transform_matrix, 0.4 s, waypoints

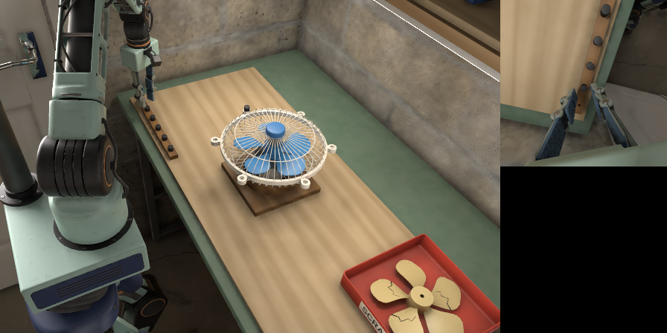R 291 507 77, 0 0 -100, -86 -50 0, 30. Base. Camera 7 -619 913, 36 61 -70, 88 -47 5
matrix: 0.502 -0.865 0.000 0.291 -0.865 -0.502 0.003 0.507 -0.003 -0.002 -1.000 0.077; gripper: 0.030
base: 0.000 0.000 0.000

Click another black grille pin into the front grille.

matrix: 0.500 -0.866 0.000 0.292 -0.866 -0.500 0.002 0.508 -0.002 -0.001 -1.000 0.049
